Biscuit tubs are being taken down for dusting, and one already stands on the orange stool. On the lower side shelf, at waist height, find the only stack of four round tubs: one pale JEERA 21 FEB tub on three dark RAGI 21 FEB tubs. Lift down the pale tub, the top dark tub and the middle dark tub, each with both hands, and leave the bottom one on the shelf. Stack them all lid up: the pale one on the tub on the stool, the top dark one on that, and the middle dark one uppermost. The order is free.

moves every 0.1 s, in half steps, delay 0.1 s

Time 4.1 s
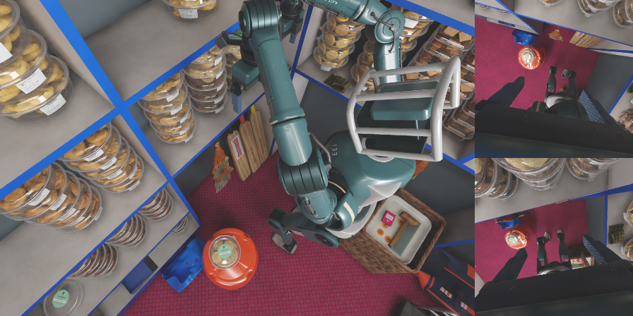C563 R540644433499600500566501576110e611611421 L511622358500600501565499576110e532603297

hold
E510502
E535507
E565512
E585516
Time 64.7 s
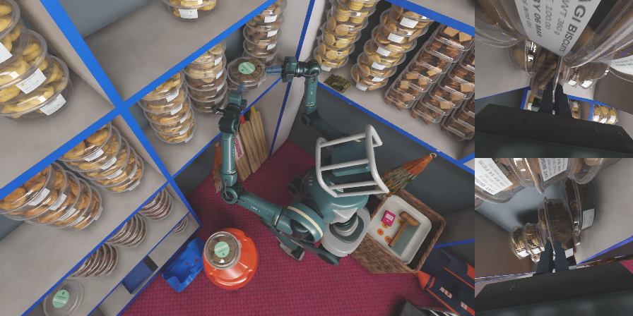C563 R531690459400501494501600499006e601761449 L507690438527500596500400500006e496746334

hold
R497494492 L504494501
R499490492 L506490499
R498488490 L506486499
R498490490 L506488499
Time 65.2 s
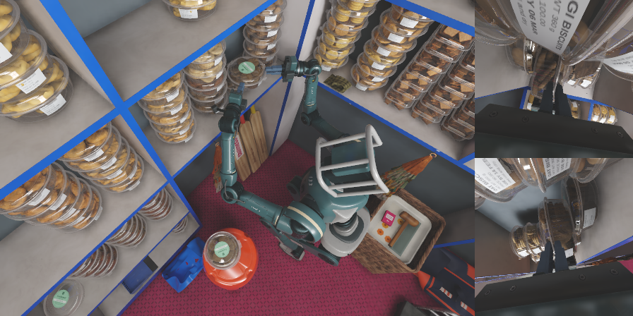C563 R532689459400501494501600499006e601761449 L507689438527500596500400500006e496745334

R499492492 L504492499
L504494501
hold
hold
R500498486 L507498493
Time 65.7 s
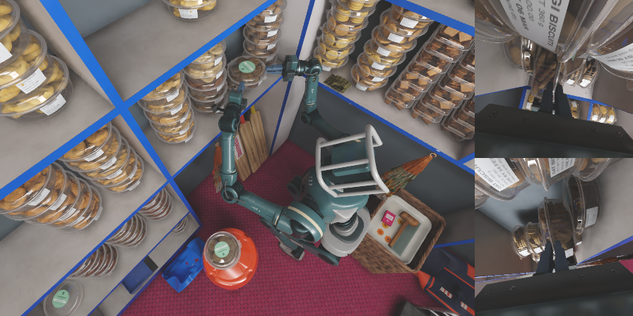C563 R532688459400501494501600499006e601759449 L507688438527500596500400500006e496744334

R503500477502494502500 L512498484502498500500
R507500467 L516498471
R511500454500492500500e491510491 L520496458500498500500
R513500437e486508490 L522496444500498500500
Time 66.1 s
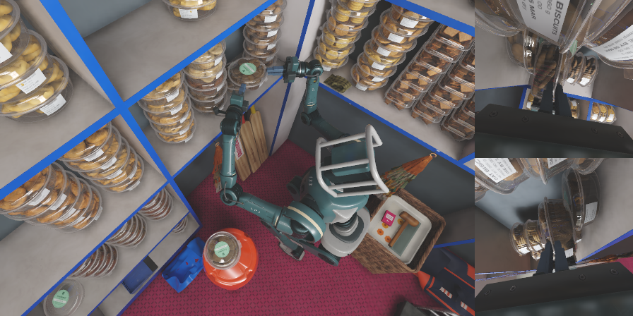C563 R533688455400500493501600500006e601760449 L508688434526500597500400500006e495746331

R515500425502496500500e486506490 L522498432
R514502409502500502500 L518500420502504500500
R512504397502504502500 L514500409502508502500
R509508391502506500500 L510504405500510500500
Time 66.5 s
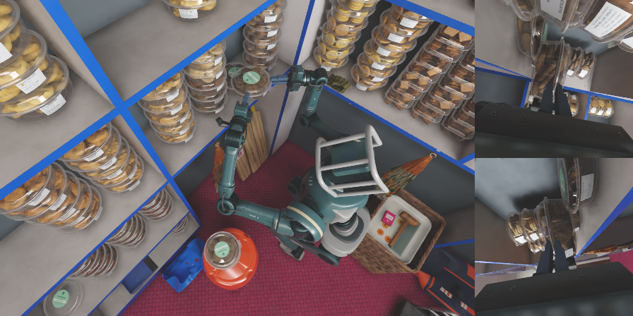C563 R537688441400500493500600499006e599762447 L512688419526500597500400500006e491749321

R504512392502506500500e469492481 L504510406500510500500
R497520391504504499500e462494474 L499518403500508500500
R491528392e463498471 L497526401
R488536399502494500500e469512470 L497532401502498500500
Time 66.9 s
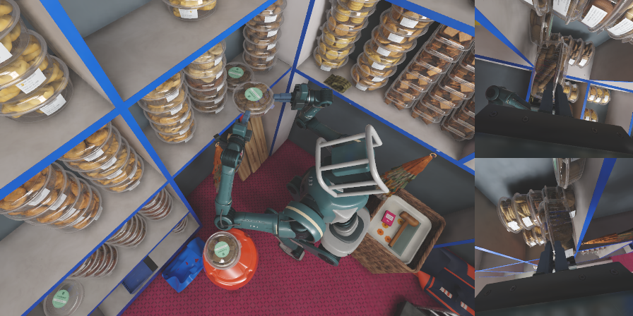C563 R538691418400501499501600499006e593761443 L512691398532500595500400500006e488755305

R485544405502488500500e475524467 L495540404500494500500
R480548410502484500500e481536467 L493546404500490500500
R479550414502480500500e487542466 L494548406500486500500
R475552419504478499500e493548467 L494550410500482500500e549546397
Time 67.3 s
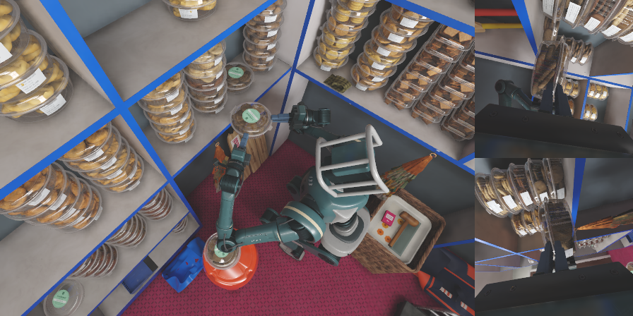C563 R535700397400500494501600499006e587765436 L510700376528500596500400500006e492764283

R472552423504476499500e499552468 L495550414500480500500e557562424
R466552422502474500500e503552467 L490550412500478500500e564574445
R461550419502472500500e505548467 L486550409500476500500e569580465
R451548419504472499500e501540465 L478546408500474500500e568580483
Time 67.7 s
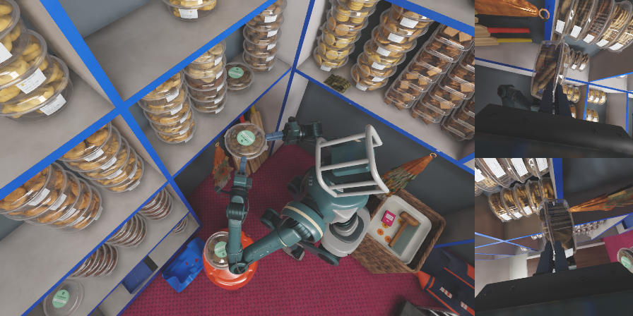C563 R529711381402500478500600499006e587777429 L508711356513500599500400500006e504777265

R443544418504470499500e499532466 L469542408500472500500
R435544419502470500500 L464544412500472500500
R433548423502474500500 L459548419500476500500
R439562433502478500500 L459562431500480500500
